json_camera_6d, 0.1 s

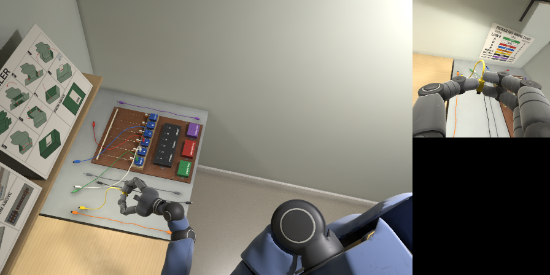R -332 221 1318, -82 -18 54, 39 -87 29, 5, tips 0 -16 159, 15 12 160, -15 13 160. Base. Camera 1557, 12 -54 -83
{"arm": {"position": [-0.332, 0.221, 1.318], "rotation": [-0.423, -0.450, -0.786, 0.387, -0.875, 0.293], "gripper": 0.005, "thumb": [0.000, -0.016, 0.159], "index": [0.015, 0.012, 0.160], "middle": [-0.015, 0.013, 0.160]}, "base": [0.000, 0.000, 0.000]}

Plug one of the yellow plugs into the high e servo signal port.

{"arm": {"position": [-0.380, 0.194, 1.288], "rotation": [-0.297, -0.399, -0.868, 0.370, -0.886, 0.281], "gripper": 0.000, "thumb": [0.000, -0.012, 0.156], "index": [0.015, 0.009, 0.159], "middle": [-0.015, 0.008, 0.158]}, "base": [0.000, 0.000, 0.000]}
